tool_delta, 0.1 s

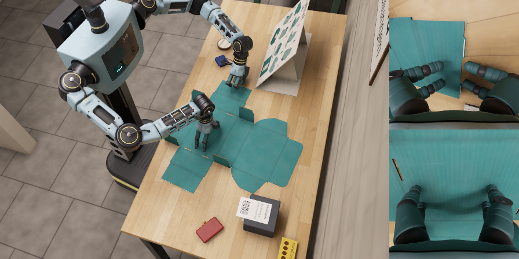R -77 1305 804, 0 100 0, 48 0 88, 112, tips 19 -67 131, 19 66 131, -19 66 131, -19 -67 131. L 60 1320 1072, -16 94 -30, 45 34 82, 29, tips 19 22 108, 19 -23 109, -19 -23 109, -19 22 108. Base. Camera 2119, -9 84 54, 99 10 0

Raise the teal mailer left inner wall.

R500499508501501500499t500501501i500500500m500501500r500501500 L499488507500500500502t500502502i500499501m500500500r500502501 B500500500
